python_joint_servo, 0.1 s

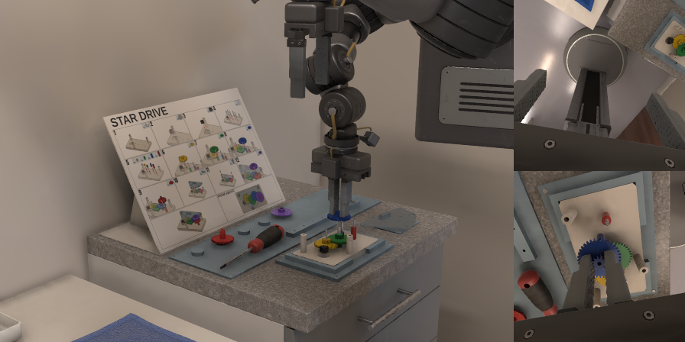R joints 80 41 -119 126 -64 -27 98, 348 -272 85, 0 0 -100, -96 29 0, 13. L joints 119 5 -86 133 -74 25 -137, 315 39 394, 0 0 -100, 0 -100 0, 110. Torso joints 924. Camera -27 1119 593, 35 -89 -29, -93 -37 0
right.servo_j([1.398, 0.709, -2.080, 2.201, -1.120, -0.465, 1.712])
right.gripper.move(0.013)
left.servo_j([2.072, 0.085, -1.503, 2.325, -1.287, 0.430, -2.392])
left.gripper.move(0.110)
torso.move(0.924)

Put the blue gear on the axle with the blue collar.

right.servo_j([1.391, 0.710, -2.110, 2.191, -1.087, -0.483, 1.692])
right.gripper.move(0.000)
left.servo_j([2.070, 0.088, -1.504, 2.326, -1.287, 0.428, -2.393])
